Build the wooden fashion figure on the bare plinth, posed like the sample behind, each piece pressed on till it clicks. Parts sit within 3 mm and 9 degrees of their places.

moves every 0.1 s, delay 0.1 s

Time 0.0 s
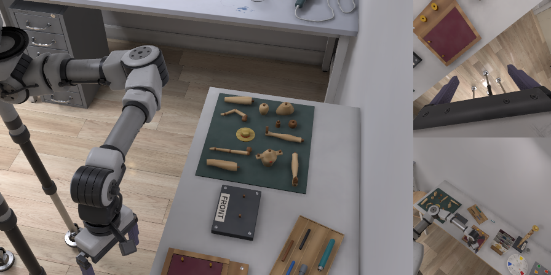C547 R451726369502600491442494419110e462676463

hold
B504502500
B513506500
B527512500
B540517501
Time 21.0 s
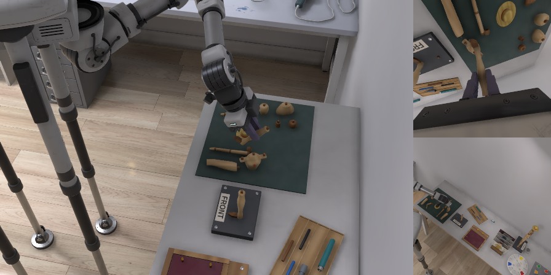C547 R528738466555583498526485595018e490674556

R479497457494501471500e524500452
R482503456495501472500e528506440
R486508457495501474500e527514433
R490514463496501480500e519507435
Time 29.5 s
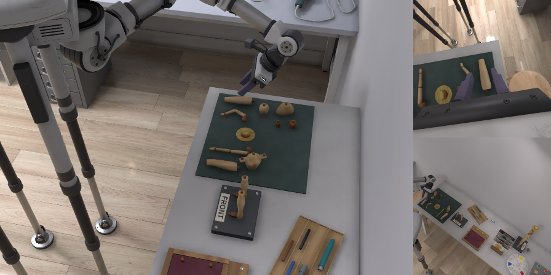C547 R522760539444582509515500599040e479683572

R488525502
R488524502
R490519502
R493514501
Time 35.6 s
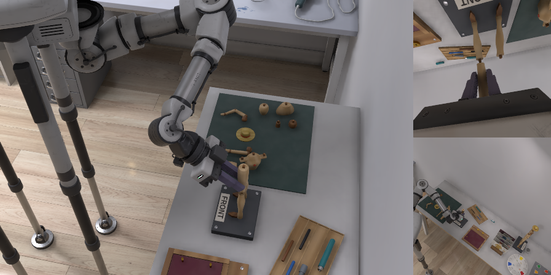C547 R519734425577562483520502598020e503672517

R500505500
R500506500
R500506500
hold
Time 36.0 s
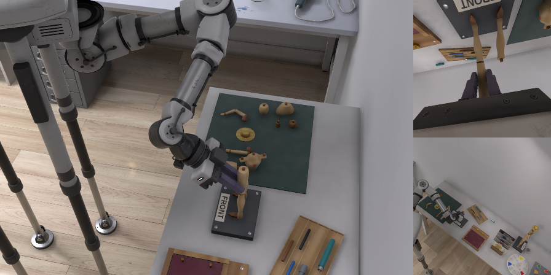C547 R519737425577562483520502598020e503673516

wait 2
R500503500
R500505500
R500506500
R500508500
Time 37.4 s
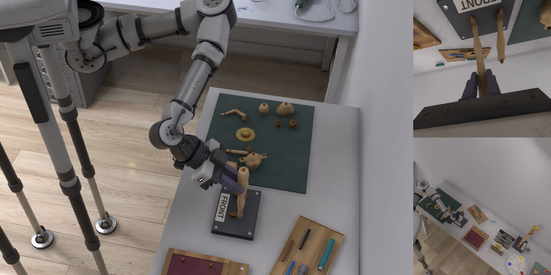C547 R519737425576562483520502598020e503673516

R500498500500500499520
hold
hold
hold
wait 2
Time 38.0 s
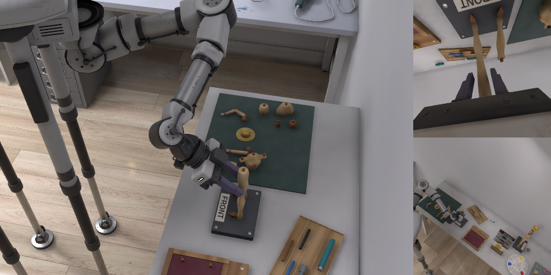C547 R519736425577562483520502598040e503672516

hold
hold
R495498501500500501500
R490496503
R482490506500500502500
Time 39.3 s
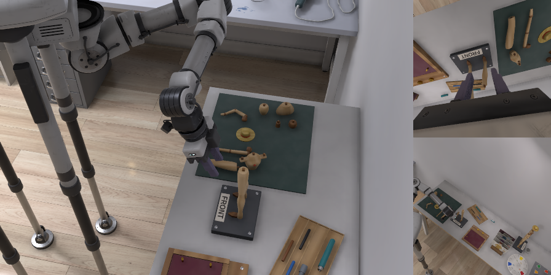C547 R503741446528596498524495597040e500679538

R503517531509503532500e499525514
R506516530509503532500e501526507
R508515528509502532500
R510514526508502532500e504517493
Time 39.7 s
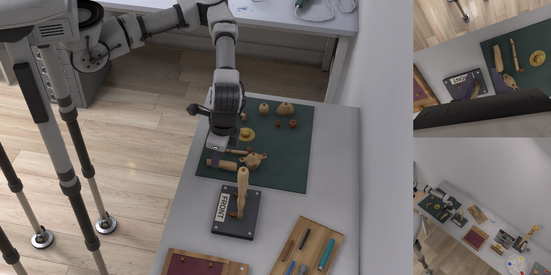C547 R505748459482598510530496595040e500690542

R512514524507502530500e505501486
R511515520505502521500e504494487
R508516515503501511500e502501494
R502513509501500504500e501504498
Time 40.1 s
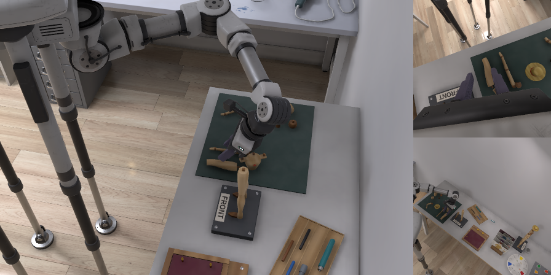C547 R509755469448583518533500594040e501690538

R498510504e500504501
R498505501
R499502500
hold
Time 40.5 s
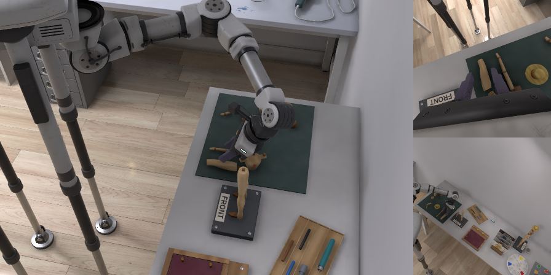C547 R509758470446582518533500595040e501692538

hold
hold
R495510502501500500500
R491519503
R488524504
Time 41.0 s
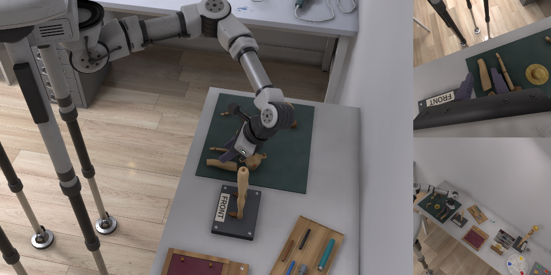C547 R507761471446582519533499595040e501693539

R488524504
R490520504
R493515503
R496509502
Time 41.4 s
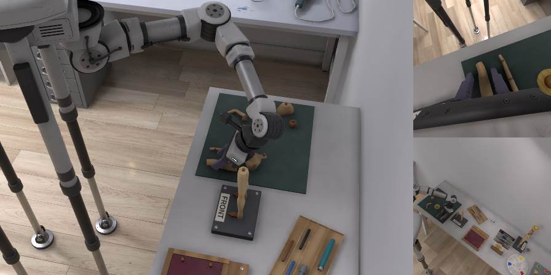C547 R503770472446582519533499594040e501698541

hold
R500501500
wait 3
R500500499500500500460
hold
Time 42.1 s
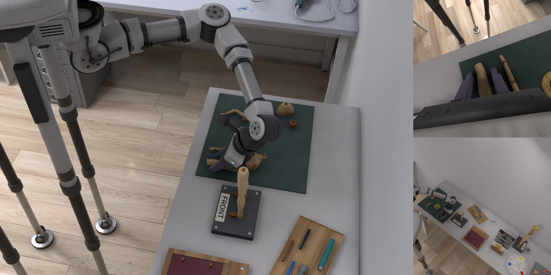C547 R502772473446582519533499595040e500698541

hold
hold
hold
hold
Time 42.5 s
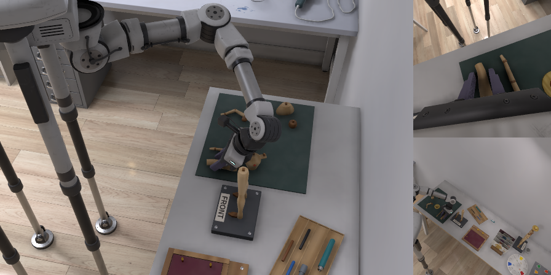C547 R502772472446582519533499594021e500699541

hold
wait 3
R500495500
R499489500500500499500
R494480499500500498500
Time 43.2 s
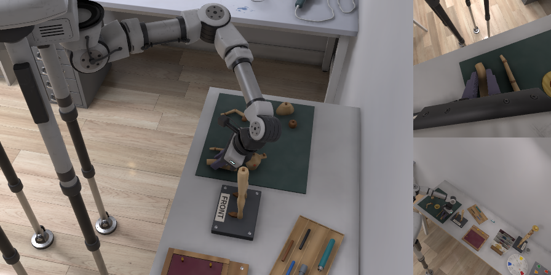C547 R502771472446582519533499595020e500697541

R489473498500500495500
R482472493498501485500
R478475489497502476500
R478475484497503471500
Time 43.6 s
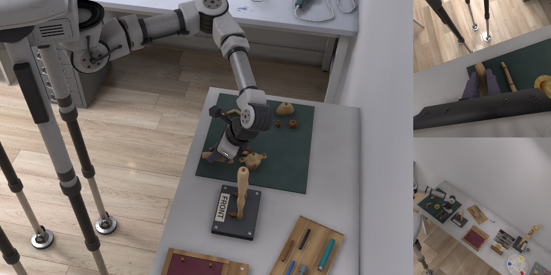C547 R497760470460590518533496594020e498686545

R484474480496503470500
R493473475495503469500
R502472472495503469500e499466476
R511471470495503469500e502478471
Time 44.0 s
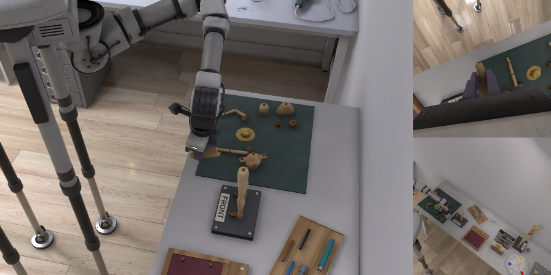C547 R492749461504599514533486593020e497669539

R519471470495502469500e505490472
R526473471495502469500e506495472
R530475472495503469500e502489471
R532477474495503469500e503493474
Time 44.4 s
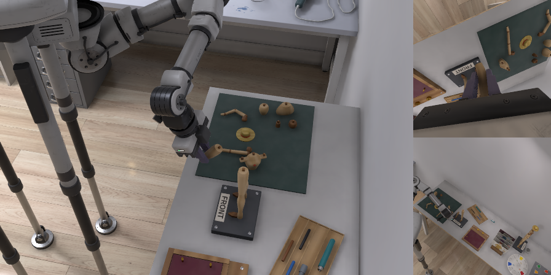C547 R500737449547588507528478593020e499665527

R533480476495503471500e504501477
R532485479496503477500e504503483
R528491483497502484500e501499486
R520499488498501491500
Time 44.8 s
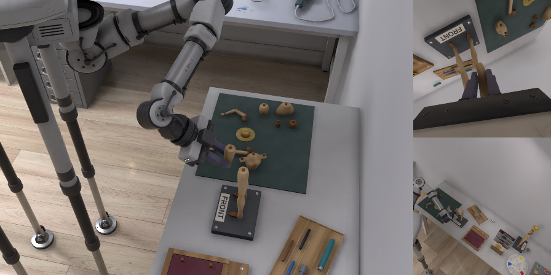C547 R514729439576565500523474594020e500665519

R512505493
R506508497
R502507499
R500504500500500500500
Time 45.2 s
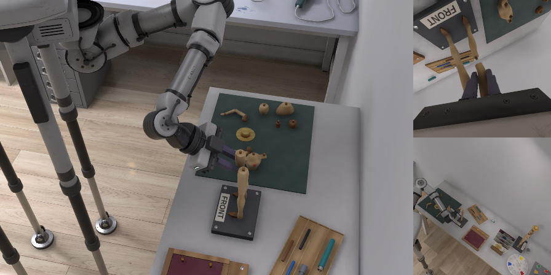C547 R518731436579561498522474594020e501666517

hold
hold
hold
R503502500
R506503500
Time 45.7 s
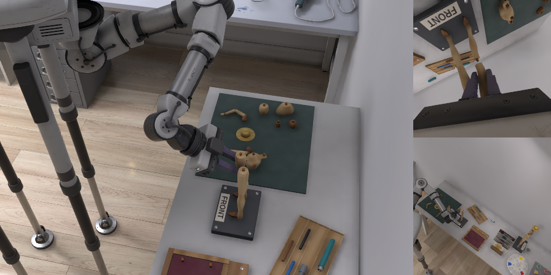C547 R518732436579561498522474594020e501666517

R507503500
R506503500
R504503500
R502503500
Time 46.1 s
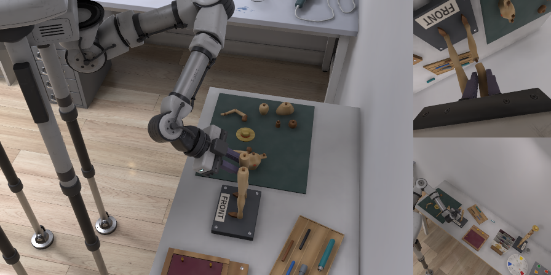C547 R521733436579561499522474594020e501667518

R501504500
R500505499
R500505499
R500505500
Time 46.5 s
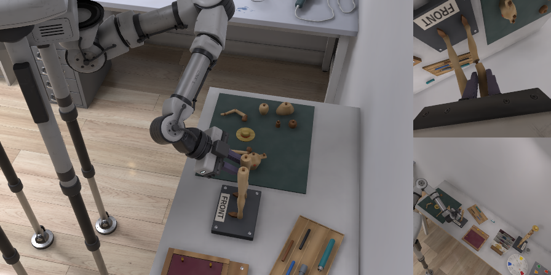C547 R521735436579561498522474594020e501668517

R500505501
R500505500
hold
R500502500
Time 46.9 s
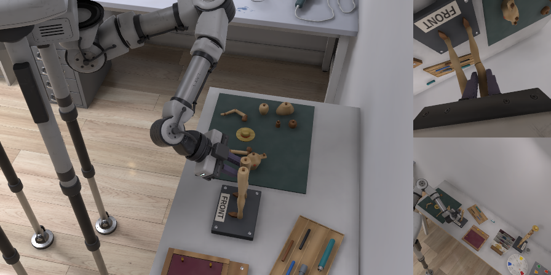C547 R521737436579561498522474594020e502669517

hold
hold
R500504501
R500506501
R501507501
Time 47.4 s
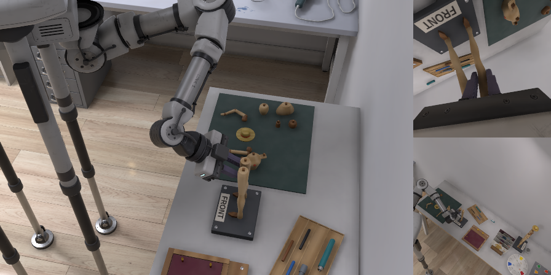C547 R521737436580560498522474594020e502669517

R501509501
hold
R500509501
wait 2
R500505501
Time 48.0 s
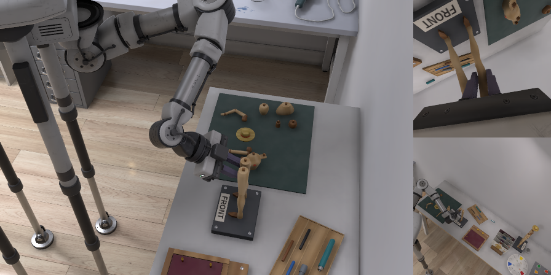C547 R521737436581559498522474594020e502669516

R500502501
R500500501502500502500
R500499501
hold
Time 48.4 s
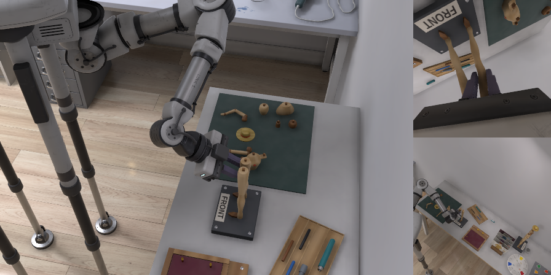C547 R521737436579561498522474594019e502669517

hold
R500499501501500500515
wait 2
R500499500
hold
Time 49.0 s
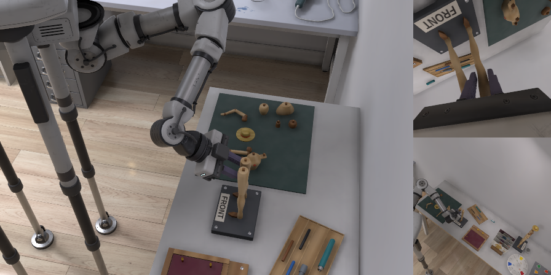C547 R521737436579561498522474594034e502669517

hold
hold
hold
R496498500
R491495501
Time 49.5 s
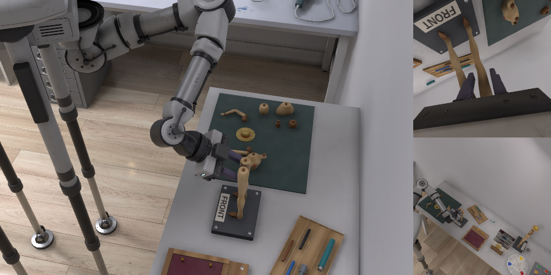C547 R521737436579561499522473594034e502668517

R483489505499500500500
R479486511497499500500e498496510
R487493527492497502500e496502532
R498503541486494505500e493509558
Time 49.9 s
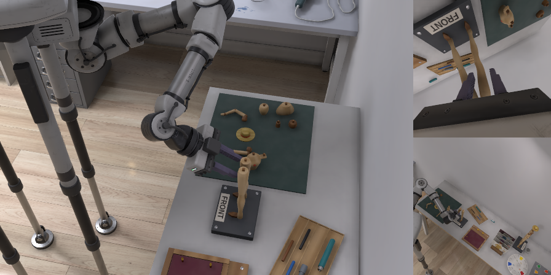C547 R514732439579561497521477595034e500667522

R506508546480491508500e487519574
R508509542476488510500
R509509539475487512500
R511509538475487512500
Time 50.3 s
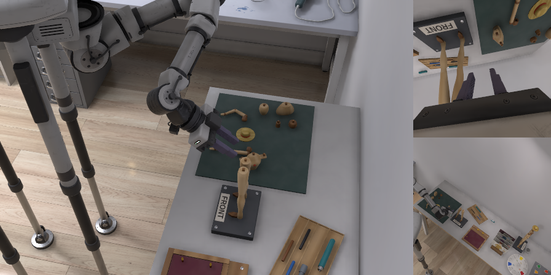C547 R516735458572568489508508599034e492677554

R512509538476486513500
R513509537477485514500
R514508536477485515500
R514509536478484515500
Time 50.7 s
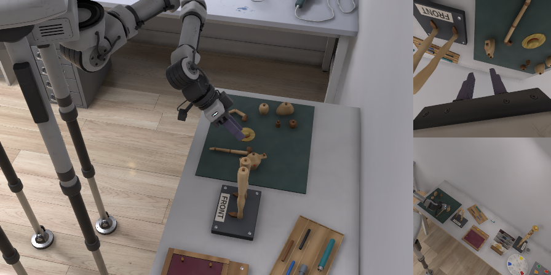C547 R521739473562575477483541590034e474692579

R515509536479484516500
R516509536480484517500
R517508536481484518500
R518508535482483518500e473524512
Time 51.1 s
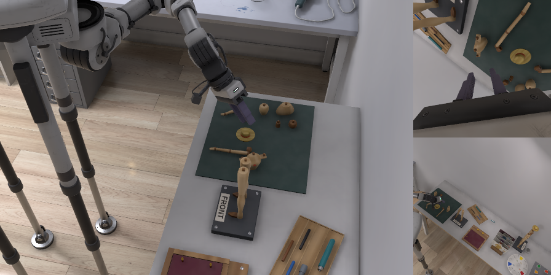C547 R527743489550580467452558566034e456703590

R518508535483483519500
R518508534484483520500
R519507534485483521500
R520508533486482521500
